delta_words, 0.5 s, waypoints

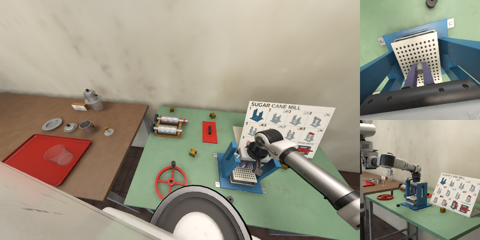R 312 581 238, 0 100 0, -99 0 13, 15. Base. Camera 671, 0 73 68, 100 0 0

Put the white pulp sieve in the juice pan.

R down 19 tipaway 0 close 14 B500500500
